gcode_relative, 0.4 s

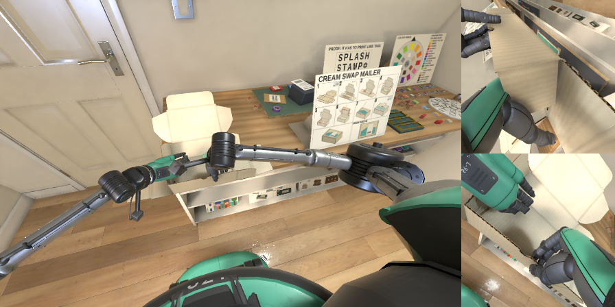R 392 -44 857, -16 -5 -99, 98 10 -16, 0, tips 16 38 124, 22 52 125, 5 50 125, -13 48 122, -28 49 109. L 498 102 822, 79 5 -61, 1 100 10, 80, tips 15 1 125, 19 -94 125, 4 -95 126, -12 -95 122, -28 -95 107. Base. Head -14 45. Camera 123 -20 1309, 61 -17 -78, -24 -97 3

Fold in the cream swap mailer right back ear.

T1 G91 G1 X0.6 Y-0.1 Z0.4
T1 M100 (index) -0.6 -1.3 -0.2
T1 M100 (middle) 0.3 -1.8 -0.8
T1 M100 (ring) -0.4 -1.0 -0.8
T2 G91 G1 X0.3 Y0.4 Z-0.8 A-0.3 B-0.4 C-0.1 S80.7
